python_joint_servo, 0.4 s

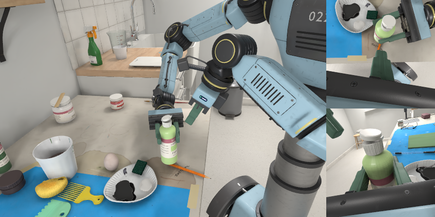R joints 44 63 -89 100 28 32 -155, 419 -176 122, 46 88 -9, 89 -47 0, 42. L joints 53 2 -65 106 -138 94 26, 376 -124 198, 25 -38 -89, -84 -54 -1, 0. Torso joints 286. Camera 675 268 506, -43 -77 -48, -85 52 -7
right.servo_j([0.765, 1.102, -1.546, 1.743, 0.489, 0.564, -2.707])
right.gripper.move(0.042)
left.servo_j([0.919, 0.038, -1.143, 1.856, -2.401, 1.639, 0.455])
left.gripper.move(0.000)
torso.move(0.286)

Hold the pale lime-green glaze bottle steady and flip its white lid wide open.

right.servo_j([0.764, 1.067, -1.538, 1.751, 0.482, 0.531, -2.708])
right.gripper.move(0.036)
left.servo_j([0.911, 0.019, -1.162, 1.798, -2.424, 1.593, 0.437])
